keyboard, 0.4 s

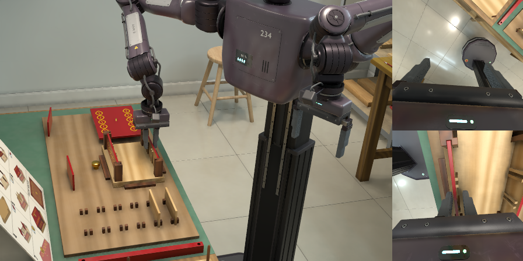R -89 1013 1720, 0 100 0, -96 0 -29, 20. L 322 678 1203, 0 100 0, -74 0 68, 110. Base. Camera 1103, 3 48 87, 100 -6 0

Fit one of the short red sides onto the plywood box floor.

R> a77 r26 s38
